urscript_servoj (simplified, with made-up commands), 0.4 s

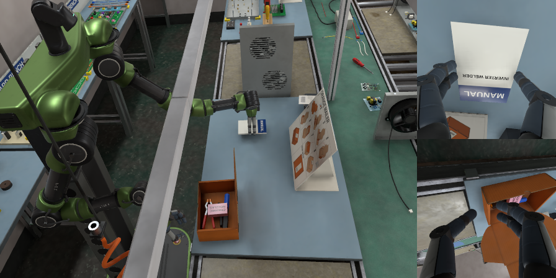R joints -7 -40 140 -30 -79 -72, 320 -222 141, 47 23 -85, -6 97 23, 35, tips 0 -26 146, 12 25 147, -12 26 147. L joints 16 32 53 -39 -75 -101, 633 443 53, 0 0 -100, 5 100 0, 100, tips 0 58 145, 12 -59 146, -12 -59 146. Torso joints 713. Base. Camera 575 -990 1342, -9 72 -69, 99 2 -11
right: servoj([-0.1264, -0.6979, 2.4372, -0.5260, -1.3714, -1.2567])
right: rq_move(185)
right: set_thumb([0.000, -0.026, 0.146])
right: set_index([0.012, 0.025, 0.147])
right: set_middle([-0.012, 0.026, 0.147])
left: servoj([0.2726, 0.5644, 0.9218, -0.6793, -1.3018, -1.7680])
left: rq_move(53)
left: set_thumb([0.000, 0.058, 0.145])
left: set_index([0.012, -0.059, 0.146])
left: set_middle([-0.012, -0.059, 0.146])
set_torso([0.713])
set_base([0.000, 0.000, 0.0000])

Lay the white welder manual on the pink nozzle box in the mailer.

right: servoj([-0.1381, -0.6943, 2.4360, -0.5312, -1.3804, -1.2484])
right: set_index([0.012, 0.025, 0.146])
left: servoj([0.2748, 0.5699, 0.9104, -0.6786, -1.2964, -1.7667])
left: rq_move(83)
left: set_thumb([0.000, 0.043, 0.146])
left: set_index([0.012, -0.046, 0.148])
left: set_middle([-0.012, -0.044, 0.147])
set_base([-0.032, -0.071, 0.0199])
